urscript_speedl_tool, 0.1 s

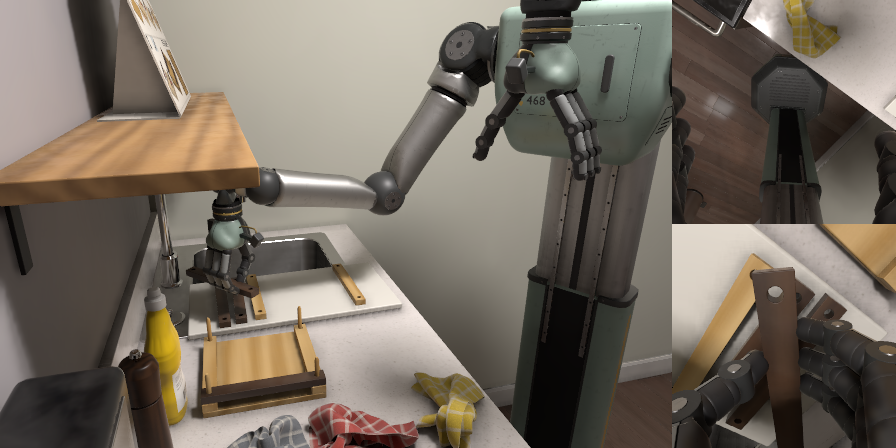R -224 460 935, 0 100 0, -57 0 -82, 18, tips 0 -19 144, 23 16 146, 0 16 147, -23 16 147. L 265 138 657, 0 100 0, -70 0 71, 126, tips 0 76 145, 23 -74 147, 0 -74 147, -23 -74 147. Base. Camera 1465, 0 33 94, 100 1 0

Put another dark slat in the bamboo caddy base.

speedl(in_tool([0.074, -0.005, -0.016, -0.03, -0.03, -0.68]), a=5) # right
rq_move(248) # right
set_thumb([0.000, 0.000, 0.000]) # right
set_index([0.000, 0.000, 0.000]) # right
set_middle([0.000, 0.000, 0.000]) # right
set_ring([0.000, 0.000, 0.000]) # right
speedl(in_tool([0.000, 0.000, 0.000, 0.00, 0.00, 0.00]), a=5) # left
rq_move(0) # left
set_thumb([0.000, 0.000, 0.000]) # left
set_index([0.000, 0.000, 0.000]) # left
set_middle([0.000, 0.000, 0.000]) # left
set_ring([0.000, 0.000, 0.000]) # left
set_base([0.000, 0.000, 0.00])
